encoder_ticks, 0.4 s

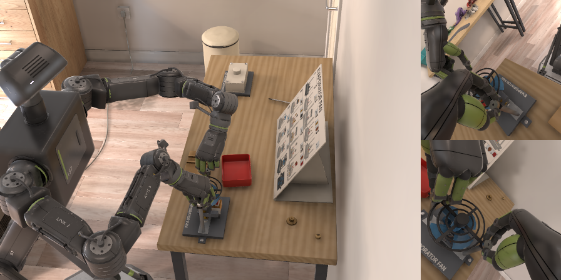R joints 84 30 -81 113 53 -83 68, 478 -30 1009, 0 0 -100, 96 26 0, 11, tips 15 34 123, 23 60 125, 6 59 124, -10 41 57, -21 40 52. L joints 76 35 -66 83 110 -88 -63, 477 111 1009, 0 0 -100, 34 94 -1, 11, tips 16 -33 124, 23 -59 125, 5 -58 125, -10 -41 58, -22 -41 52. Torso joints 437. Base. Camera 781 -1083 2193, -18 74 -65, 98 18 -7
3001,2386,1128,3337,2655,1105,2817,11,15,34,123,23,60,125,6,59,124,-10,41,57,-21,40,52,2912,2448,1301,2989,3298,1050,1336,11,16,-33,124,23,-59,125,5,-58,125,-10,-41,58,-22,-41,52,437,0,0,2048

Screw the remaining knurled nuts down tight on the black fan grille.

3009,2390,1125,3338,2663,1115,2806,17,15,30,124,25,65,125,6,63,125,-10,40,58,-21,40,53,2915,2455,1297,3001,3295,1063,1353,17,15,-29,124,23,-64,125,5,-63,125,-10,-41,58,-22,-41,53,435,0,0,2048
